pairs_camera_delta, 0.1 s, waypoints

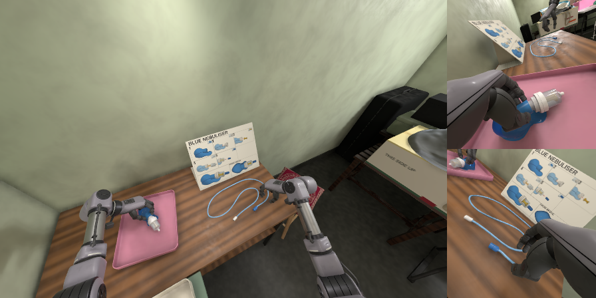R 225 253 771, -10 78 62, -69 -50 52, 32, tips 15 23 124, 23 71 126, 5 71 125, -11 40 66, -27 37 59. L -373 325 735, 26 75 61, -69 59 -43, 21, tips 15 -28 124, 22 -64 125, 5 -64 125, -12 -41 58, -27 -38 53. Base. Head -13 44. Camera 787, 0 -72 -70

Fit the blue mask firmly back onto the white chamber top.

R: position x=-13 y=-37 z=-31 rotation rx=-5.1 ry=+2.9 rz=+6.4 grip=+20 thumb thumb_x=+0 thumb_y=-11 thumb_z=+0 index index_x=+1 index_y=+11 index_z=+0 middle middle_x=+0 middle_y=+10 middle_z=+0 ring ring_x=+0 ring_y=+0 ring_z=+0 little little_x=+0 little_y=+0 little_z=+0 | L: position x=+10 y=-2 z=-14 rotation rx=-3.5 ry=+1.2 rz=-6.4 grip=-15 thumb thumb_x=+4 thumb_y=-35 thumb_z=-15 index index_x=-2 index_y=+20 index_z=-7 middle middle_x=+0 middle_y=+18 middle_z=-8 ring ring_x=+0 ring_y=-2 ring_z=-2 little little_x=+0 little_y=-1 little_z=-1 | base forward=+0 left=+0 turn_left=+0.0 | head pan=+0.1 tilt=+0.0
